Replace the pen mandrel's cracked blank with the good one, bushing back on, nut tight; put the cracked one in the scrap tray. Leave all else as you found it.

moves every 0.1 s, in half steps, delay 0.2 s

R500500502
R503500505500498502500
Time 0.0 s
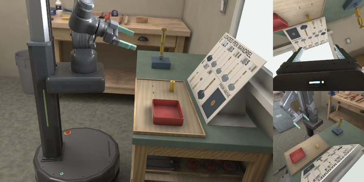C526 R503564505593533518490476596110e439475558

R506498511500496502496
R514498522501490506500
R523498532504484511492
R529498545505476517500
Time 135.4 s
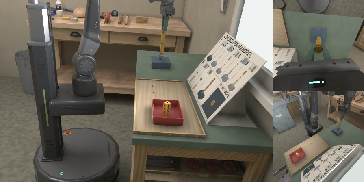C526 R545571597500600500486500599027e454511580

R498500500500552498492
R498500500500592500500
R498500500500610500500
R498500500500614500500
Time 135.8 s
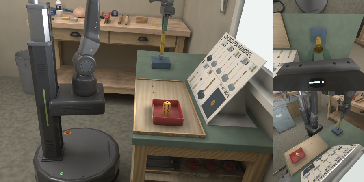C526 R545571597500600500521500598027e454511580

R498500502502614500500
R498500502502614500500
R498500502500614500500
R498500502500614500500
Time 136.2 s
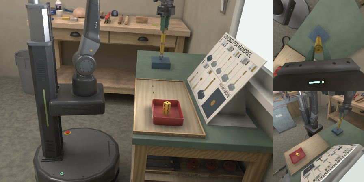C526 R545571597500600500581500559027e454511580

R498500502500612498500
R498500502500612498500
R498500502502614500500
R498498502502614500500
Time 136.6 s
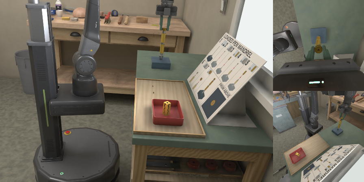C526 R545571597500600499598500480027e454511580

R498500502500614500500
R498500502500614500500
R498498502500614500500
R498498502500614498500
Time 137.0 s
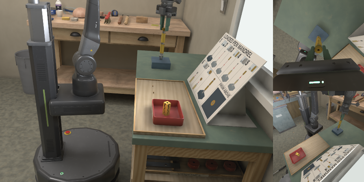C526 R545571597500600500551500414027e454511580

R498498500500614498500
R498498500500612498500
R498500500500612500500
R498500502500614500500
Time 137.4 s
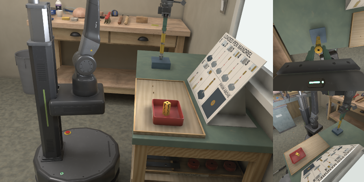C526 R545571597500600500470500405027e454511580

R498498502500614500500
R498498502500614500500
R498498500500614498500
R498498500500614498500
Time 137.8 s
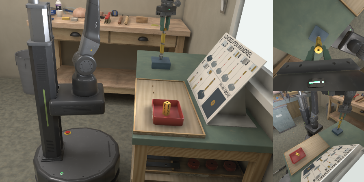C526 R545571597500600500409500458027e454511580

R498500500500614500500
R498500500502614498500
R498498502502614498500
R498498500500602500500
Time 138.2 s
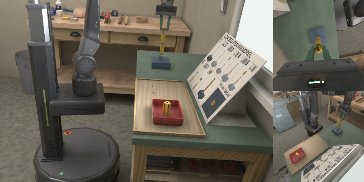C526 R545571597500600500413500549027e454511580

R498498500500562500500
hold
hold
R498498500500500500510
